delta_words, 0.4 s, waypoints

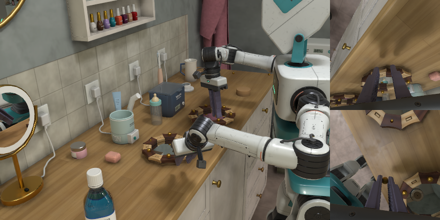R 192 611 1362, 10 99 -8, -47 12 87, 15. L 32 653 1066, -21 77 61, -95 0 -32, 29. Base. Camera 715, -2 39 92, 100 5 0

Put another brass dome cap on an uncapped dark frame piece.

R left 60 up 2 near 72 ccw 11 tipleft 2 close 15 L right 0 tipaway 0 B500500500
